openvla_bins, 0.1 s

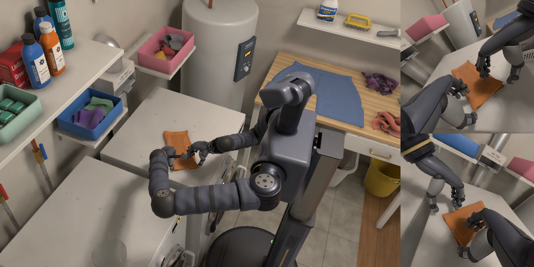R -28 127 1721, -28 72 63, -68 -61 40, 48, tips 15 15 124, 21 78 126, 4 78 125, -12 79 121, -28 80 110. L -126 138 1701, 14 62 77, -2 78 -63, 47, tips 15 -16 124, 21 -78 125, 4 -78 126, -13 -78 122, -28 -81 109. Base. Camera 2224, 6 -70 -71

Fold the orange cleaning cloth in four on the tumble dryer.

124 134 138 128 130 130 130 128 127 128 128 128 128 128 128 128 128 129 128 128 128 128 133 132 142 128 132 129 126 128 128 128 128 128 128 128 128 128 128 128 128 128 128 128 128 128 128
